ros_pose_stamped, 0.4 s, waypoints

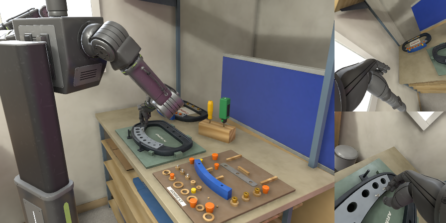R 481 0 88, 0 0 -100, 44 90 0, 18, tips 13 26 104, 19 53 105, 5 60 105, -8 34 55, -18 33 50. L 383 402 488, 1 0 -100, -100 0 -1, 81, tips 13 10 103, 18 -89 104, 3 -90 105, -11 -90 102, -24 -88 86. Base. Camera -530 -805 609, 79 52 -33, 54 -84 -2
right_pose: {position: {x: 0.4813, y: -0.0003, z: 0.0883}, orientation: {x: 0.228, y: 0.974, z: 0.000, w: 0.001}}
right_gripper: {position: 0.0177}
right_thumb: {thumb_x: 0.0130, thumb_y: 0.0261, thumb_z: 0.1040}
right_index: {index_x: 0.0194, index_y: 0.0531, index_z: 0.1048}
right_middle: {middle_x: 0.0050, middle_y: 0.0596, middle_z: 0.1049}
right_ring: {ring_x: -0.0081, ring_y: 0.0336, ring_z: 0.0553}
right_little: {little_x: -0.0177, little_y: 0.0330, little_z: 0.0498}
left_pose: {position: {x: 0.3828, y: 0.4017, z: 0.4881}, orientation: {x: -0.707, y: 0.707, z: -0.003, w: 0.001}}
left_gripper: {position: 0.0806}
left_thumb: {thumb_x: 0.0127, thumb_y: 0.0104, thumb_z: 0.1033}
left_index: {index_x: 0.0177, index_y: -0.0891, index_z: 0.1042}
left_middle: {middle_x: 0.0033, middle_y: -0.0895, middle_z: 0.1052}
left_ring: {ring_x: -0.0105, ring_y: -0.0901, ring_z: 0.1021}
left_little: {little_x: -0.0236, little_y: -0.0879, little_z: 0.0857}
base: {forward: 0.0000, left: 0.0000, turn_left: 0.000}

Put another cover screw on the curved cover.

right_pose: {position: {x: 0.4736, y: 0.0033, z: 0.0643}, orientation: {x: 0.228, y: 0.974, z: 0.000, w: 0.001}}
right_gripper: {position: 0.0157}
right_thumb: {thumb_x: 0.0129, thumb_y: 0.0263, thumb_z: 0.1046}
right_index: {index_x: 0.0194, index_y: 0.0541, index_z: 0.1048}
right_middle: {middle_x: 0.0050, middle_y: 0.0557, middle_z: 0.1051}
right_ring: {ring_x: -0.0081, ring_y: 0.0336, ring_z: 0.0543}
right_little: {little_x: -0.0178, little_y: 0.0330, little_z: 0.0488}
left_pose: {position: {x: 0.3828, y: 0.4019, z: 0.4880}, orientation: {x: -0.707, y: 0.707, z: -0.003, w: 0.001}}
base: {forward: -0.0001, left: -0.0001, turn_left: 0.000}
